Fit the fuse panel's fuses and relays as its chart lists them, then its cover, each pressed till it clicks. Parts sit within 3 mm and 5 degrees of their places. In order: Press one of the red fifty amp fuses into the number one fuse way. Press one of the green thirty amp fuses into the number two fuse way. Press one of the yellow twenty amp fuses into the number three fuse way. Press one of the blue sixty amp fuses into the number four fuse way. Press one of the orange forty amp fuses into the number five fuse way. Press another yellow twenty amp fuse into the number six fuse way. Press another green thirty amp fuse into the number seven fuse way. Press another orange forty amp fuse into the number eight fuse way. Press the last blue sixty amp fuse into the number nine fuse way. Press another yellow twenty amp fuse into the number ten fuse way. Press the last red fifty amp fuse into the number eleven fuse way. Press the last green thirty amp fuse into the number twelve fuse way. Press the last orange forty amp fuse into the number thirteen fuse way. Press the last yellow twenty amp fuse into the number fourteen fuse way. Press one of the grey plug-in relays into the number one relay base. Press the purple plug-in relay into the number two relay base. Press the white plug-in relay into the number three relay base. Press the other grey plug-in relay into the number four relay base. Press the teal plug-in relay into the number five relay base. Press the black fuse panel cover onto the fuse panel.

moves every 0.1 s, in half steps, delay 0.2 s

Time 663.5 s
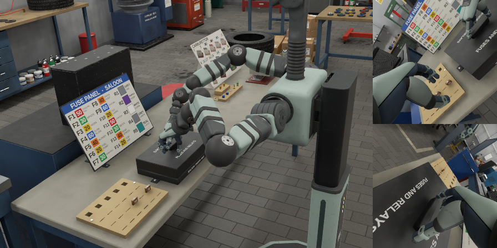C527 R475711629498600501451500413061t513489603i513589604m506536562r492534555e548633671 L477687567500600500587500451041t513488604i520434605m505434605r492466556e518647496

R518422507
R535408516
R558416527
R578432537e561440552
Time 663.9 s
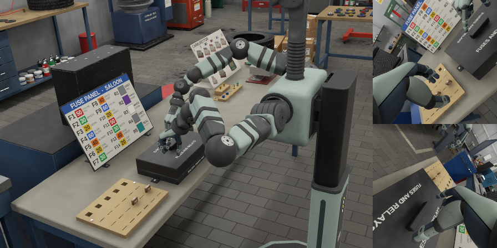C527 R477699629497600501451500413061t513489603i513589604m506536562r492534555e551626672 L476687567500600500587500451041t513488604i520434605m505434605r492466556e518647496

R589444543e572446558
R589450543e573454552
R574460536
R554470525
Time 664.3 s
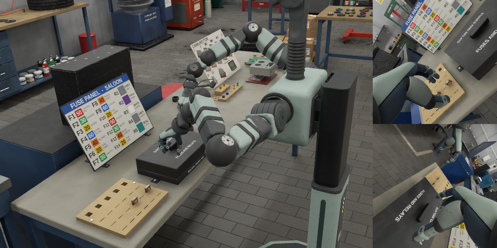C527 R493685637497600501451499413061t513489603i513589604m506536562r492534555e565612683 L477687567500600500587500451041t513488604i520434605m505434605r492466556e518647496

R529484512
hold
hold
hold
